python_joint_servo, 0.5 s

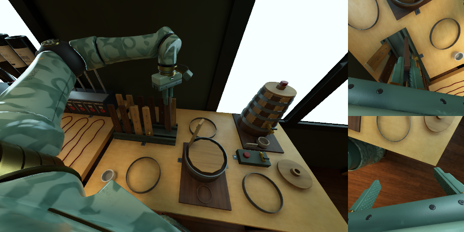R joints 115 79 -96 125 -122 119 132, 374 -358 289, 1 0 -100, 81 -59 1, 110. L joints 109 50 -95 99 -116 116 82, 481 257 285, -9 -2 -100, -95 32 8, 10. Torso joints 316. Base. Head 29 45. Camera 146 39 594, 62 34 -71, 49 -87 0
right.servo_j([2.007, 1.385, -1.675, 2.185, -2.133, 2.082, 2.300])
right.gripper.move(0.110)
left.servo_j([1.910, 0.867, -1.664, 1.731, -2.026, 2.026, 1.439])
left.gripper.move(0.010)
torso.move(0.316)
base.move(0.000, 0.000, 0.000)
head.move(0.507, 0.788)

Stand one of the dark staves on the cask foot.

right.servo_j([2.009, 1.386, -1.674, 2.185, -2.132, 2.084, 2.298])
left.servo_j([2.021, 0.651, -1.719, 1.686, -1.948, 1.966, 0.812])
left.gripper.move(0.000)
